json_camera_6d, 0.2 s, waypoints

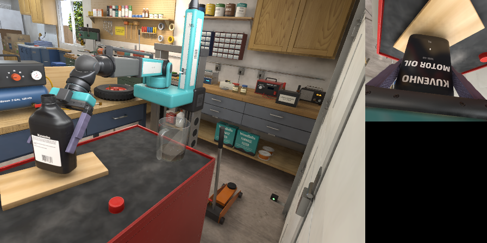R -371 65 571, -23 92 -32, 97 18 -16, 113. Camera 1380, 10 -93 -36
{"arm": {"position": [-0.371, 0.065, 0.571], "rotation": [0.093, 0.347, 0.933, 0.969, 0.182, -0.165], "gripper": 0.113}}

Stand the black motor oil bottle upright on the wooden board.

{"arm": {"position": [-0.375, 0.077, 0.573], "rotation": [0.097, 0.349, 0.932, 0.970, 0.177, -0.167], "gripper": 0.103}}
